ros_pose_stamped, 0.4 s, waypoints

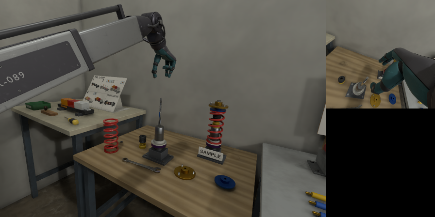R 763 -153 444, 13 16 -98, 91 -40 5, 67, tips 15 6 122, 24 89 123, 6 89 123, -9 31 78, -18 32 70. Camera 48 -447 454, 91 35 -22, 37 -93 5
pose: {position: {x: 0.7632, y: -0.1529, z: 0.4444}, orientation: {x: -0.832, y: -0.546, z: -0.097, w: 0.032}}
gripper: {position: 0.0674}
thumb: {thumb_x: 0.0151, thumb_y: 0.0064, thumb_z: 0.1222}
index: {index_x: 0.0237, index_y: 0.0886, index_z: 0.1227}
middle: {middle_x: 0.0059, middle_y: 0.0890, middle_z: 0.1230}
ring: {ring_x: -0.0086, ring_y: 0.0313, ring_z: 0.0778}
little: {little_x: -0.0183, little_y: 0.0322, little_z: 0.0705}

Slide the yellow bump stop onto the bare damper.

pose: {position: {x: 0.8002, y: -0.0948, z: 0.3681}, orientation: {x: -0.888, y: -0.427, z: -0.162, w: 0.048}}
gripper: {position: 0.0701}
thumb: {thumb_x: 0.0151, thumb_y: 0.0046, thumb_z: 0.1221}
index: {index_x: 0.0236, index_y: 0.0901, index_z: 0.1228}
middle: {middle_x: 0.0059, middle_y: 0.0907, middle_z: 0.1230}
ring: {ring_x: -0.0087, ring_y: 0.0313, ring_z: 0.0772}
little: {little_x: -0.0182, little_y: 0.0322, little_z: 0.0710}
